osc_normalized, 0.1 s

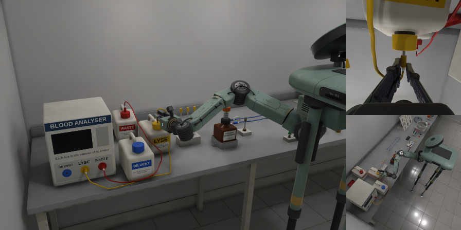R 659 558 1004, 99 15 -5, -15 99 -4, 12. Base. Camera -678 1014 1565, 86 -35 -37, -37 -93 0

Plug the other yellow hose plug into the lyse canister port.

[0.002, -0.001, -0.027, -0.005, 0.007, 0.000, 1.00, 0.000, 0.000, 0.000]
